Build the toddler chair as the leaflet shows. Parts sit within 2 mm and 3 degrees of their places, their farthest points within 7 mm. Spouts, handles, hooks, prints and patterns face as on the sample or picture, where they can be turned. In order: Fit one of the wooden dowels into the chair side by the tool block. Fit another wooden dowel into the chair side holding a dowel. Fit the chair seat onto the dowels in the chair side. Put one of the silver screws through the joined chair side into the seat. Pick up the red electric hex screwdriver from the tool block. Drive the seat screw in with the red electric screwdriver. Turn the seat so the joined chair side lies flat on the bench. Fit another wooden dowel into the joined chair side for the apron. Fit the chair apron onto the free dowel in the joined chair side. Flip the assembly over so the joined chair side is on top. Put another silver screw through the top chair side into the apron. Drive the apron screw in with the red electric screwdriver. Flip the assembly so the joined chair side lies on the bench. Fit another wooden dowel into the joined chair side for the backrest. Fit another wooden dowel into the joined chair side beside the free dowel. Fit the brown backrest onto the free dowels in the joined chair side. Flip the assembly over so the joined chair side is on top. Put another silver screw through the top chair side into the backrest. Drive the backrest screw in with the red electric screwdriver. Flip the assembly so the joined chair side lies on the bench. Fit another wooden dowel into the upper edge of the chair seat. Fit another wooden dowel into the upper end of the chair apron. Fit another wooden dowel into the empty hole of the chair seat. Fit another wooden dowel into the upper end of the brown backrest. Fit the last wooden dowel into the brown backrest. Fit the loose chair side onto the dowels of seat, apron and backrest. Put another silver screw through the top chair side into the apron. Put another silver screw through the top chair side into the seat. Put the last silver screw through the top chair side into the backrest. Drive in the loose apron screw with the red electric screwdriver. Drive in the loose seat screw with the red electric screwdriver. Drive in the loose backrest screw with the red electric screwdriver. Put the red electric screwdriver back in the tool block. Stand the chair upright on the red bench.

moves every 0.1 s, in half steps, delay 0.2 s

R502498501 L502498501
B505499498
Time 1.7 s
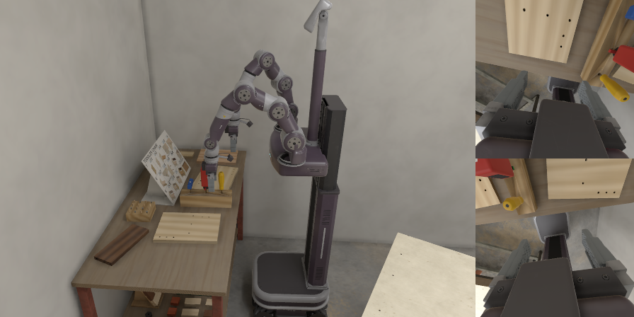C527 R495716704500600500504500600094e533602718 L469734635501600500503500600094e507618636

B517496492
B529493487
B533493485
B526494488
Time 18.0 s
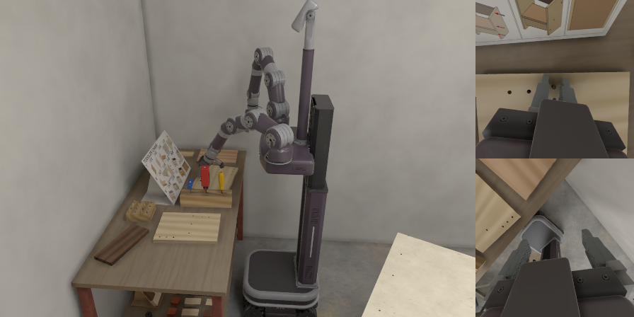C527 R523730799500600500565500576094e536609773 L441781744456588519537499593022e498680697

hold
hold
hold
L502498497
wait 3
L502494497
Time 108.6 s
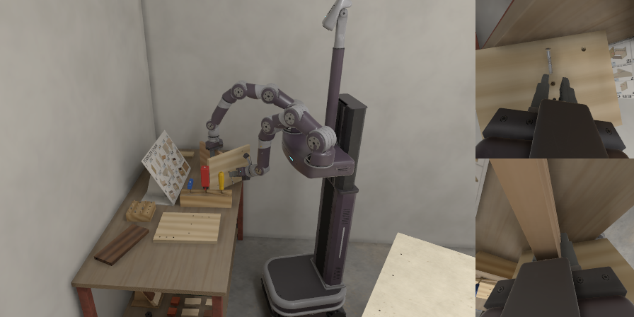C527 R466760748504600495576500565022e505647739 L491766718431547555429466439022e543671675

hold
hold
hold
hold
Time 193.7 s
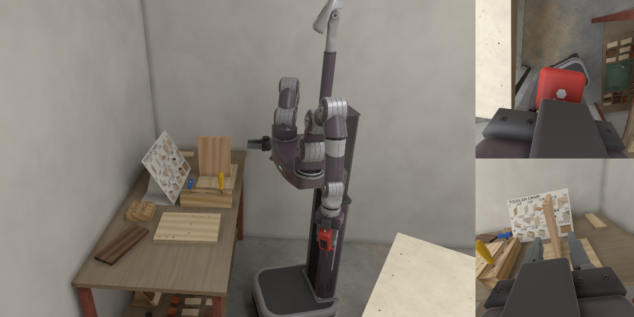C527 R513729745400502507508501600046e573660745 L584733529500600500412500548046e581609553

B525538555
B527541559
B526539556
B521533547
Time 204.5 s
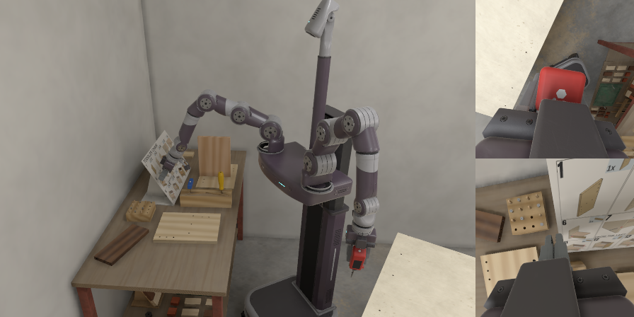C527 R400746672450586502505500600006e466637668 L605733504500600500403500524046e597609526

R560492605499546497500
R561494608501558498500
R561494608500566500500
R563496607501568498500
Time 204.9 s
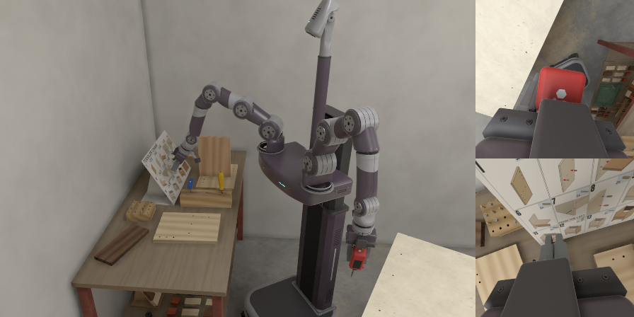C527 R414743691451586510523501597006e472630678 L605733504500600500403500524046e597609526

R564504603501566498500
R567516598501564498500
R567532588501558498500
R566550575500550500500
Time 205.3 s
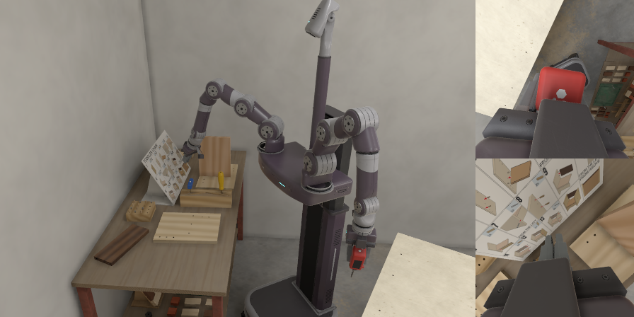C527 R429742717464587534570501572006e475629686 L605733504500600500403500524046e597609526

R560568561502540501500
R550582548503532499500
R536584529500522500500
R524578514500512500500
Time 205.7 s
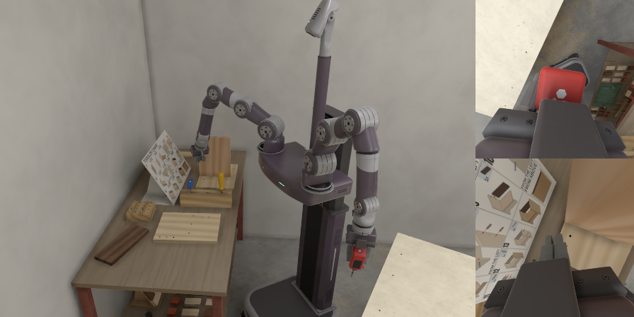C527 R443753734479587545591501541006e475638695 L605733504500600500403500524046e597609526

R513558506500506500500
R506538502
R504520498
R501506498
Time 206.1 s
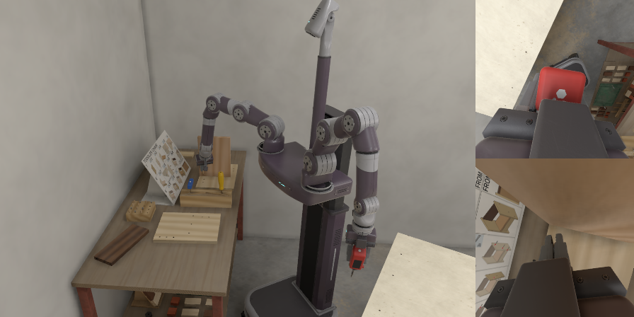C527 R448769738485587547595500531006e474652700 L605733504500600500403500524046e597609526

hold
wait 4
R501500498
hold
hold
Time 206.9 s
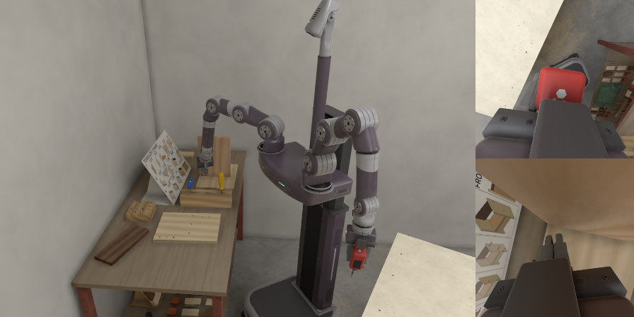C527 R448771738485587547595500531006e473655700 L605733504500600500403500524046e597609526

hold
R500504500498500499500
R501510503496500499500
R501516503492500497500
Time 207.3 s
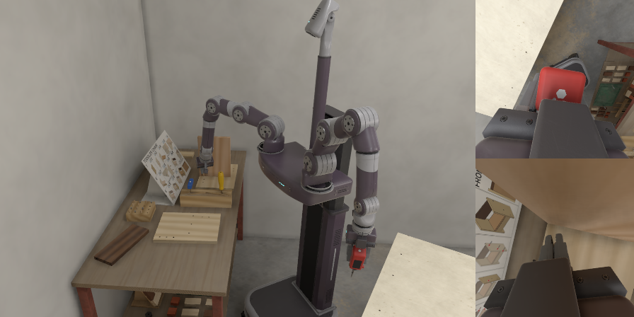C527 R448772738485587547595500531006e473655700 L605733504500600500403500524046e597609526

R501518503491500496500
R502520501492500497500
R502518501496500499500
R502514501
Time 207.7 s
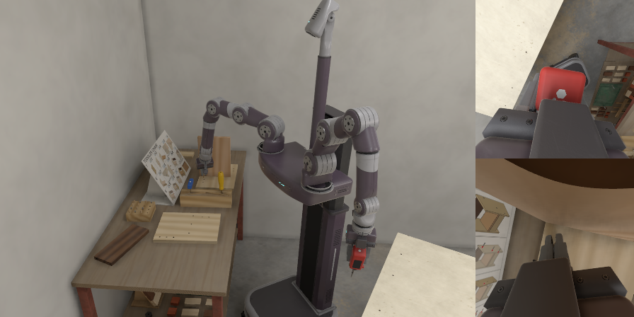C527 R449775738487589543595500530006e474658702 L605733504500600500403500524046e597609526

R500510500
R500510500
R500512500
hold
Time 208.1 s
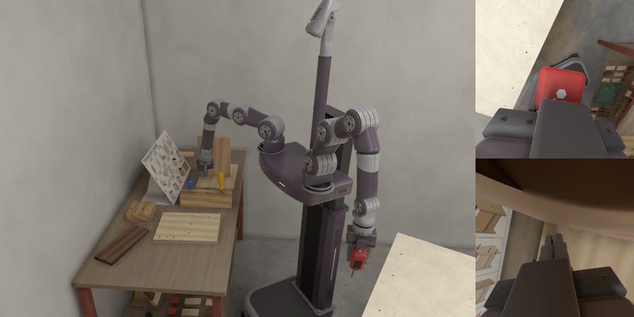C527 R449777738487590541595500530006e474660702 L606733504500600500403500524046e597609526

hold
R500508500
R500506500
R500500500
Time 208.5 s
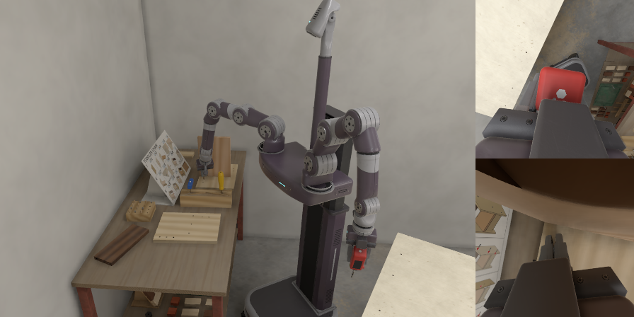C527 R449778738487590541595500530006e474660702 L606733504500600500403500524046e597609526

R500494500
R502490501
R502490501
hold
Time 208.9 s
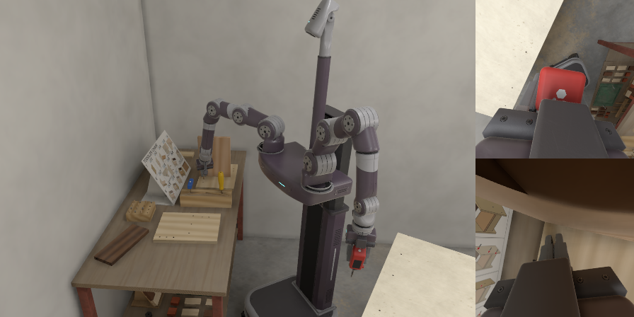C527 R449777738487590541595500530006e474659702 L605733504500600500403500524046e597609526

R501496498
hold
hold
hold
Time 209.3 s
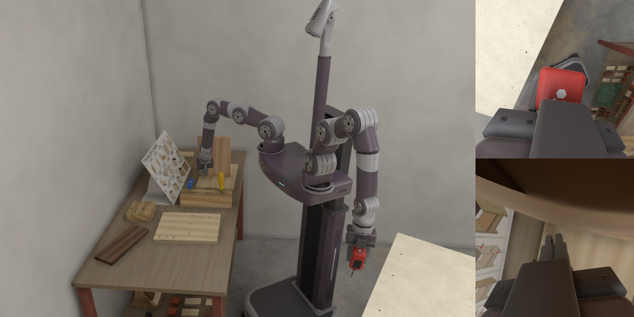C527 R449776738487590541595500530006e474658702 L605733504500600500403500524046e597609526

R501502498
R501504498
R501504498
R500506500
R500508500
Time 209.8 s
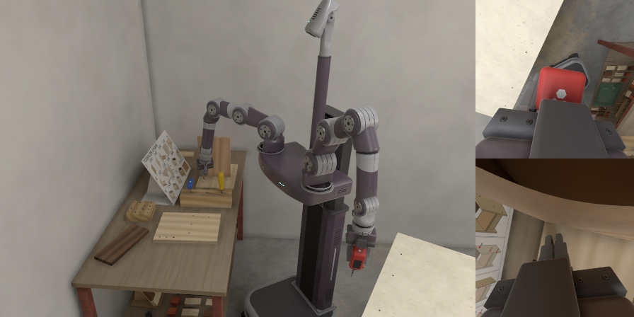C527 R449777738487590541595500530006e474659702 L605733504500600500403500524046e597609526

R500508500
R500510500
hold
R500512500
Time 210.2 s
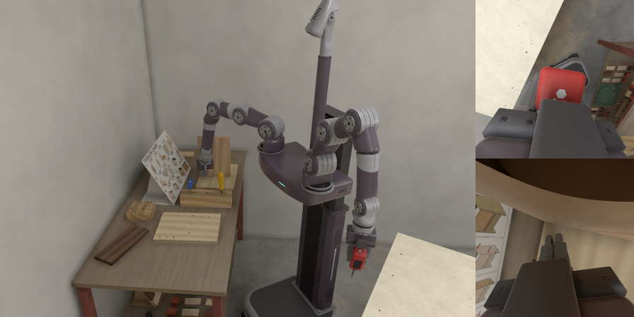C527 R449777738487590541595500530006e474660702 L605733504500600500403500524046e597609526

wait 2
R500510500
R500506500
R500500500
R500494500
R500490500
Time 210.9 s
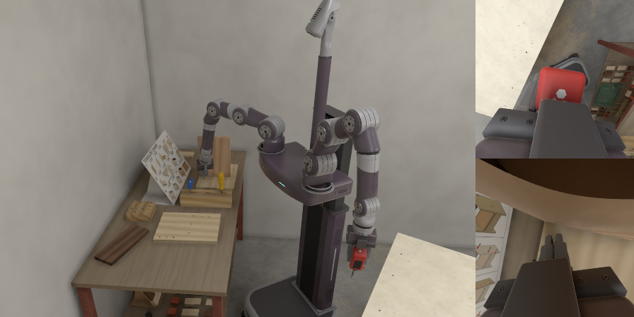C527 R449777738487590541595500530006e474660702 L605733504500600500403500524046e597609526

R503490499
R503494499
hold
hold
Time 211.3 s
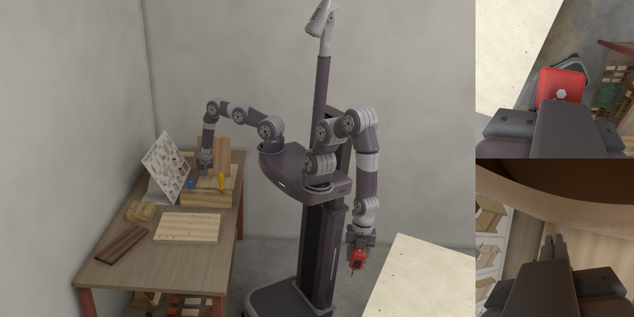C527 R449776738487590541595500530006e474658702 L605733504500600500403500524046e597609526

hold
R499500502
hold
R501502503
R501504503
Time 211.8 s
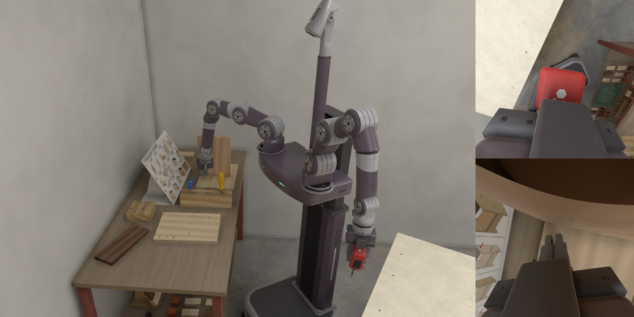C527 R449776738487590541595500530006e474658702 L605733504500600500403500524046e597609526

R501506503
R501508503
R499508502
R500508500
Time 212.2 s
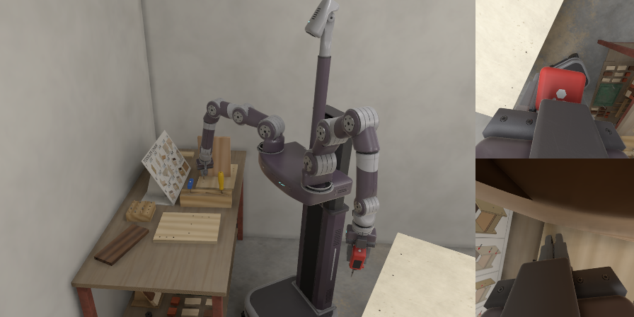C527 R449777739487590541595500530006e474659703 L605733504500600500403500524046e597609526

hold
R499504502
hold
hold
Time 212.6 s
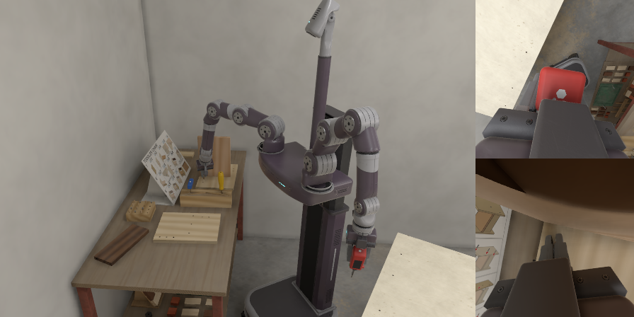C527 R449778739487590541595500530006e474661703 L605733504500600500403500524046e597609526

R499506502
R501508503
R501512503
R499518504
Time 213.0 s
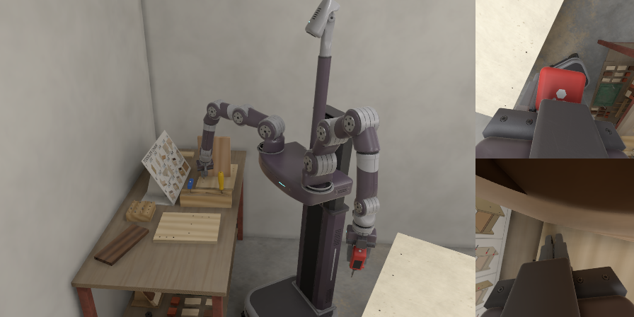C527 R449779739487590541595500530006e474661703 L605733504500600500403500524046e597609526

R499522504
R498524506
R498522506498500499500
R498522506
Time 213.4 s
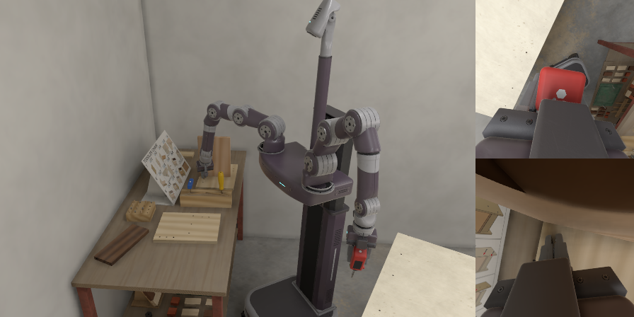C527 R449780739487590541595500530006e474663703 L606733504500600500403500524046e597609526

hold
hold
hold
hold
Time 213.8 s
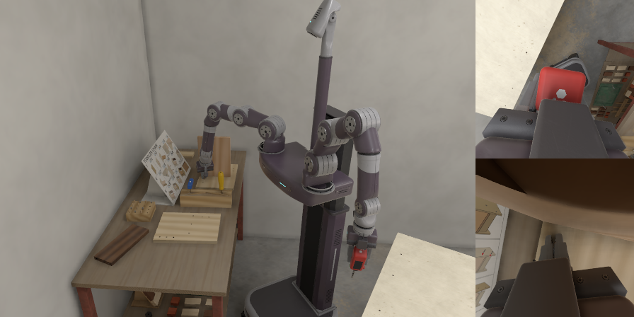C527 R449781739487590541595500530006e474664703 L606733504500600500403500524046e597609526

R497520508
hold
R497522508
R497524508
R497524508
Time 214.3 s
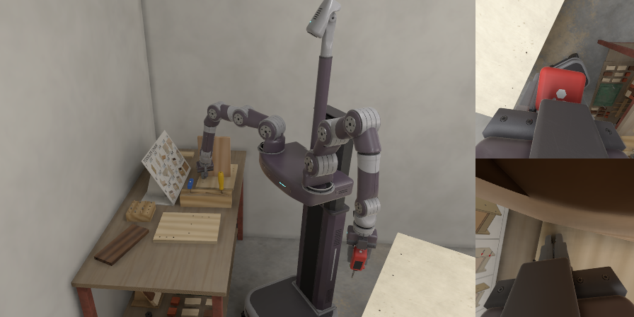C527 R449781739487590541595500530006e474664703 L606733504500600500403500524046e597609526

R497526508
hold
hold
R498522506
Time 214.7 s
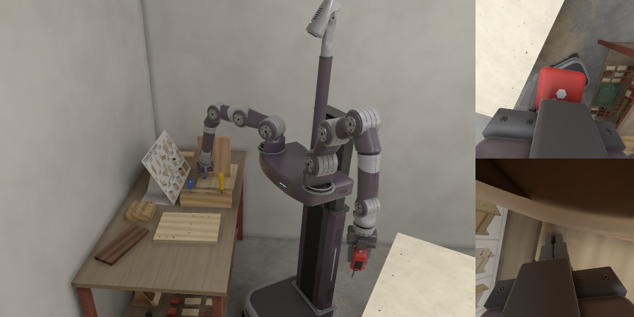C527 R449782739487590541595500530006e474665703 L606733504500600500403500524046e597609526

hold
hold
R498518506
R499514504
R499510502
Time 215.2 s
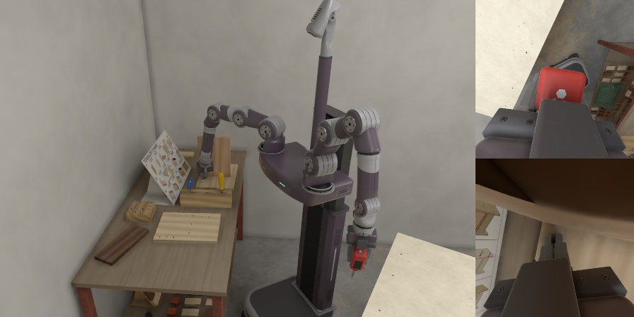C527 R449782739487590541595500530006e474665703 L606733504500600500403500524046e597609526

R499506502
R500504500
R500502500
hold
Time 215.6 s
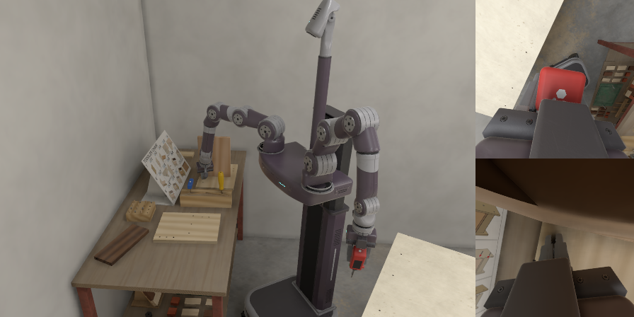C527 R449782739487590541595500530006e474665703 L605733504500600500403500524046e597609526

hold
R500502500499500502516
hold
R500500500500500500500
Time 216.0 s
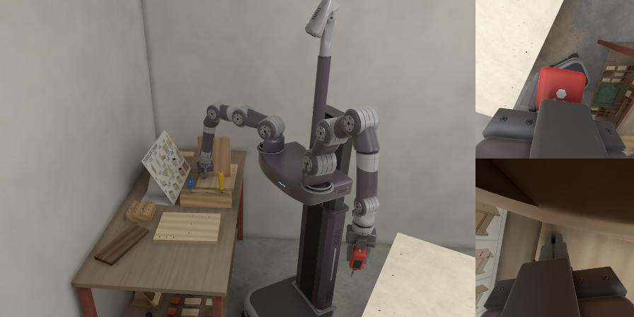C527 R449782739487590541595500530006e474664703 L605733504500600500403500524046e597609526

hold
hold
hold
R500496500
R500490500
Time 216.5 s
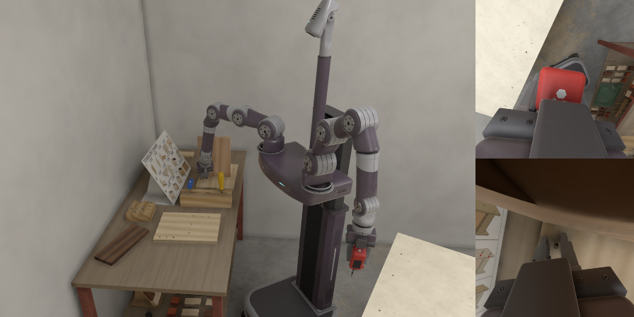C527 R449782739487590541595500530022e474664703 L605733504500600500403500524046e597609526

R498476499500498500500
R496462495499496502500
R486448481498488503500
R474440466498480506500
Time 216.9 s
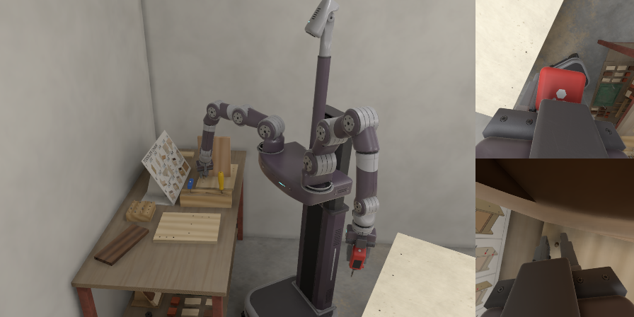C527 R448778739487590540595500531022e474662703 L605733504500600500403500524046e597609526

R464440445496470509500
R458440429493464510500
R465440419491460506500
R475442411489460502500
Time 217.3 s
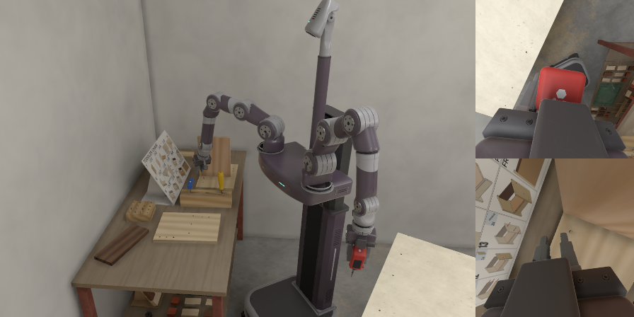C527 R442766729474590535588507548022e474650699 L605733504500600500403500524046e597609526

R489440408488464499500
R502438410491470496500
R515436412493476493500
R526434414493480488500
